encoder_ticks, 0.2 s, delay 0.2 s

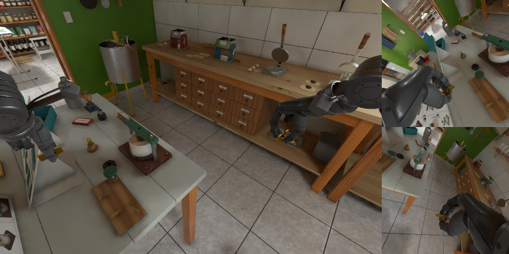R joints 66 71 -41 119 81 -82 22, 420 -297 345, 0 0 -100, 93 37 0, 14, tips 14 30 124, 24 58 125, 5 60 124, -10 43 56, -22 42 51. L joints 120 63 -104 125 71 -98 95, 415 305 344, -1 0 -100, -78 -62 0, 14, tips 13 -30 124, 23 -59 125, 6 -59 125, -10 -43 56, -22 -41 51. Torso joints 360. Base. Camera 80 -10 665, 78 -8 -62, -10 -99 0
2794,2857,1585,3406,2971,1115,2301,14,14,30,124,24,58,125,5,60,124,-10,43,56,-22,42,51,3415,2762,860,3465,2858,937,3132,14,13,-30,124,23,-59,125,6,-59,125,-10,-43,56,-22,-41,51,360,0,0,2048

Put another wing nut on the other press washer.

2796,2856,1585,3408,2970,1113,2303,0,15,41,121,23,53,123,6,54,122,-10,43,56,-21,41,51,3415,2765,861,3467,2858,937,3131,0,16,-49,119,22,-49,122,6,-52,121,-10,-43,55,-21,-41,51,360,41,-49,2055
